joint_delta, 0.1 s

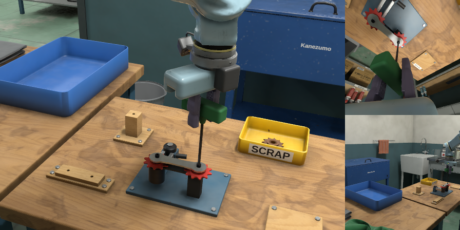R joints 21 35 -22 79 -9 81 56, 533 -320 970, 1 1 -100, 84 -55 0, 24. Torso joints 425. Camera -14 -439 1272, 83 27 -48, 33 -94 4

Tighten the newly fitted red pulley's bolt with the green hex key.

R484503468504520501602476
